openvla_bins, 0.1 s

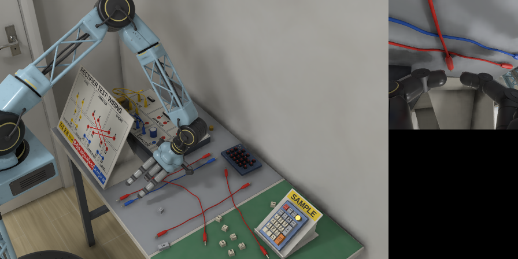R -152 165 1837, -53 57 63, -49 40 -77, 19, tips 0 -22 157, 30 124 157, 0 20 160, -30 125 157. Base. Camera 1358, 1 -76 -65

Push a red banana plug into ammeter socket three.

128 128 128 128 128 128 32 128 128 128 128 128 128 128 128 128 128 128 128 128 128 128
